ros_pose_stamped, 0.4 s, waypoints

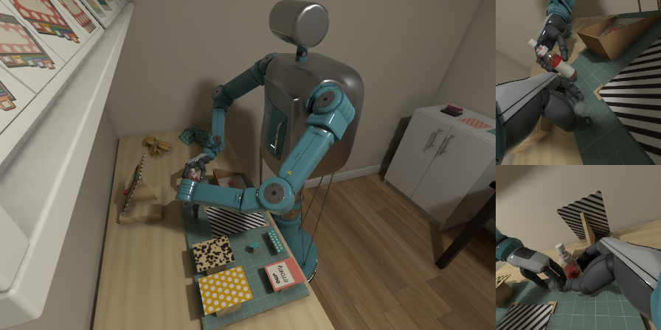R 460 8 893, 14 88 -45, 99 -15 1, 25, tips 16 26 124, 21 66 125, 4 66 126. L 478 112 833, 0 0 -100, -2 100 0, 39, tips 15 -20 124, 24 -74 125, 7 -74 125. Base. Camera 491 807 1550, -25 -77 -59, -96 29 3
right_pose: {position: {x: 0.4602, y: 0.0078, z: 0.8930}, orientation: {x: -0.644, y: -0.558, z: -0.400, w: 0.337}}
right_gripper: {position: 0.0249}
right_thumb: {thumb_x: 0.0155, thumb_y: 0.0259, thumb_z: 0.1242}
right_index: {index_x: 0.0210, index_y: 0.0658, index_z: 0.1251}
right_middle: {middle_x: 0.0041, middle_y: 0.0658, middle_z: 0.1255}
left_pose: {position: {x: 0.4775, y: 0.1122, z: 0.8334}, orientation: {x: 0.009, y: -1.000, z: -0.001, w: 0.001}}
left_gripper: {position: 0.0394}
left_thumb: {thumb_x: 0.0152, thumb_y: -0.0197, thumb_z: 0.1240}
left_index: {index_x: 0.0239, index_y: -0.0744, index_z: 0.1253}
left_middle: {middle_x: 0.0065, middle_y: -0.0739, middle_z: 0.1251}
base: {forward: 0.0000, left: 0.0000, turn_left: 0.000}

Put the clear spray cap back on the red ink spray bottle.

right_pose: {position: {x: 0.4602, y: 0.0078, z: 0.8931}, orientation: {x: -0.644, y: -0.557, z: -0.399, w: 0.339}}
right_gripper: {position: 0.0104}
right_thumb: {thumb_x: 0.0173, thumb_y: 0.0529, thumb_z: 0.1152}
right_index: {index_x: 0.0199, index_y: 0.0495, index_z: 0.1196}
right_middle: {middle_x: 0.0049, middle_y: 0.0558, middle_z: 0.1215}
left_pose: {position: {x: 0.4776, y: 0.1125, z: 0.8336}, orientation: {x: 0.010, y: -1.000, z: -0.001, w: 0.001}}
left_gripper: {position: 0.0295}
left_thumb: {thumb_x: 0.0153, thumb_y: -0.0245, thumb_z: 0.1240}
left_index: {index_x: 0.0239, index_y: -0.0680, index_z: 0.1253}
left_middle: {middle_x: 0.0065, middle_y: -0.0676, middle_z: 0.1251}
base: {forward: -0.0001, left: 0.0001, turn_left: 0.000}
